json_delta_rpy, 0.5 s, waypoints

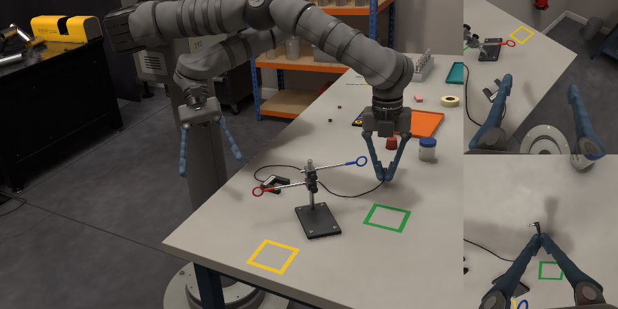R 700 -140 29, 1 -2 -100, 96 28 1, 0. L 357 -352 84, 50 -48 -72, -79 -60 -15, 124. Camera 1012 -1060 617, -56 68 -47, 80 58 -12

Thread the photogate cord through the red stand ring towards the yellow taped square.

{"right": {"position": {"x": -55.0, "y": -6.6, "z": 42.1}, "rotation": {"roll": 4.8, "pitch": 14.2, "yaw": -39.6}}, "left": {"position": {"x": -0.2, "y": 0.2, "z": 0.2}}}
